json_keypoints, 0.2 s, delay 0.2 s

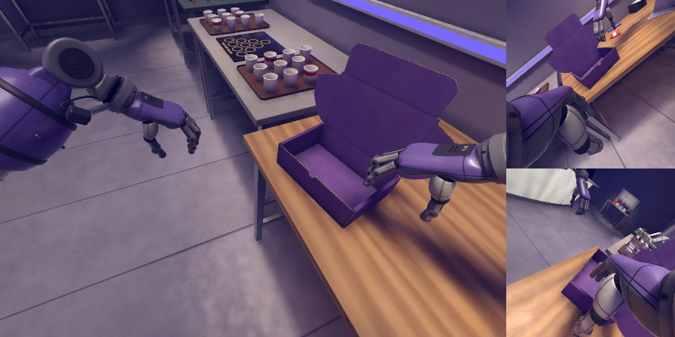R 402 -261 138, 1 0 -100, 74 68 1, 89, tips 15 -5 124, 21 98 125, 4 98 125, -13 99 122. L 534 173 126, 0 1 -100, -29 96 1, 47, tips 15 -15 124, 21 -78 126, 4 -78 125, -13 -79 121. Base. Head 0 49. Camera 180 0 473, 65 0 -76, 0 -100 0
{"right": {"points": [400.2, -261.5, 258.0, 361.6, -298.2, 137.6, 441.6, -224.8, 138.5], "thumb": [14.7, -5.3, 124.1], "index": [21.0, 98.3, 125.4], "middle": [3.9, 98.1, 125.4], "ring": [-12.8, 99.4, 122.0]}, "left": {"points": [534.1, 172.3, 246.1, 524.1, 205.5, 126.3, 543.9, 140.9, 125.9], "thumb": [15.3, -15.5, 124.4], "index": [20.9, -77.8, 125.6], "middle": [4.1, -78.1, 125.0], "ring": [-12.6, -78.6, 121.2]}, "base": [0.0, 0.0, 0.000], "head": [0.001, 0.860]}

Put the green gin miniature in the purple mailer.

{"right": {"points": [400.2, -261.0, 258.0, 361.8, -297.7, 137.4, 441.6, -224.2, 138.5], "thumb": [14.7, -5.2, 124.2], "middle": [3.9, 98.3, 125.4], "ring": [-12.7, 99.5, 122.0]}, "left": {"points": [534.3, 172.6, 246.0, 524.3, 205.7, 126.2, 544.0, 141.4, 125.7], "thumb": [15.4, -15.2, 124.4], "index": [20.9, -77.4, 125.6], "middle": [4.2, -78.2, 125.0], "ring": [-12.5, -78.8, 121.3]}, "base": [-2.7, -11.6, 0.034], "head": [0.003, 0.860]}
